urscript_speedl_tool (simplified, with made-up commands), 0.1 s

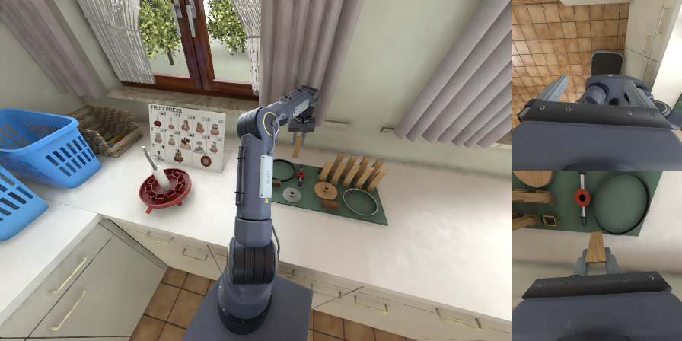R 208 492 670, 5 99 10, -100 4 9, 27. L -400 257 -110, 1 100 0, 36 0 93, 110. Base. Head -69 46. Camera 664, 1 72 69, 100 -1 0

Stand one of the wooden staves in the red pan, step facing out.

right: speedl(in_tool([-0.004, -0.034, 0.008, -0.03, 0.00, 0.00]), a=5)
right: rq_move(255)
left: speedl(in_tool([-0.038, 0.015, -0.011, 0.01, 0.03, 0.00]), a=5)
left: rq_move(0)
set_base([-0.022, -0.014, -0.03])
set_head([0.00, 0.00])
